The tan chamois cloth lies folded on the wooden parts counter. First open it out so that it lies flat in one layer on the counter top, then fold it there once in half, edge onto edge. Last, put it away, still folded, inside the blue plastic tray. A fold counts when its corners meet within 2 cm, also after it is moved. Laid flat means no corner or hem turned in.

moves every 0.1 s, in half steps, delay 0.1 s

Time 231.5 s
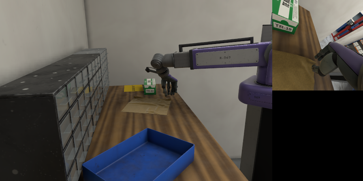C516 R545594554501600492566506574024t515528622i521566623m504567623r488567620l472571608e551540523

hold
hold
R503506497502486502500
R507516495503472505500
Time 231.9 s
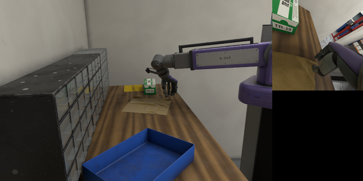C516 R545595555501600492567505574024t515528622i521566623m504567623r488567620l472571608e551540523

R511522494505466505500
R511524494503472505500
R507524495502482502500
R503522497
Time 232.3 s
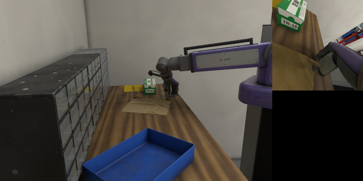C516 R547598554499600494553505585024t515528622i521566623m504567623r488567620l472571608e558543519

R500514498
hold
hold
hold
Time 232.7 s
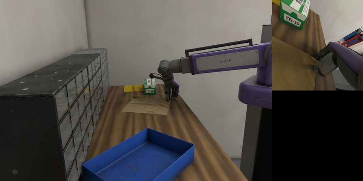C516 R547602554499600494548505587024t515528622i521566623m504567623r488567620l472571608e559546519

R500498498500500502500t500504500i500493499m500496500r500496500l500501500
R500498498498500502500t500506500i500492499m500495500r500495500l500499500
R502498500495500503500m500495500r500495500
R502498500495500503500t500505500i500495499m500495500r500495500
Rt500504500i500495499m500495500r500495500l500498500
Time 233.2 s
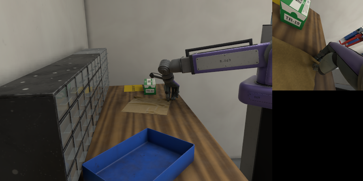C516 R547602554497600492548508587012t515534622i521559622m504562623r488562620l472570608e560546519

R500498498498500502500t500504500i500495499m500495500r500495500
Rt500504500i500495499m500494500r500495500
Rt500505500i500495499m500494500r500495500l500499500
R498498498t500505500i500495499m500494500r500495500
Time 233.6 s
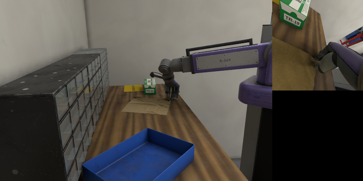C516 R547602554496600491548510587003t515537622i521554621m504557623r488557620l472569608e560545520

Rt500505500m500494500r500495500
Rt500506500i500496499m500494500r500494500l500499500
Rt500507499r500495500
Rt501505498i499498499m501498499
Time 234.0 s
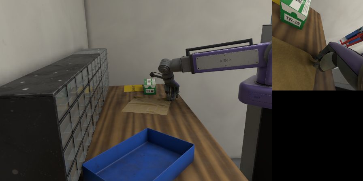C516 R547602554496600491548510587000t514539623i522552620m504550624r487551620l472568608e560545520

Rt501511496i499495498m501496498l501496500
Rt502517493i499492497m501494497l501492500
Rt503520491i499490496m501493497l500490499
Rl500489499
